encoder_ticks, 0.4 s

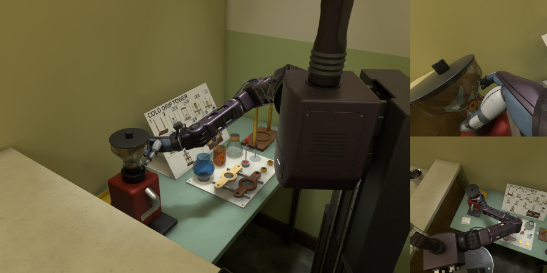R joints 18 66 -51 115 156 36 -11, 513 -228 268, 64 68 -36, 71 -70 -4, 77, tips 13 -6 104, 20 84 105, 6 84 106, -8 35 52, -18 33 48. Torso joints 771. Base. Camera 245 653 860, 6 -86 -50, -100 -6 0
2257,2802,1472,3360,3821,2454,1928,77,13,-6,104,20,84,105,6,84,106,-8,35,52,-18,33,48,771,0,0,2048

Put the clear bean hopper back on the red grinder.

2090,2999,1561,3442,3663,2436,2184,76,13,-6,104,20,84,105,6,84,105,-8,35,54,-18,33,48,771,0,0,2048
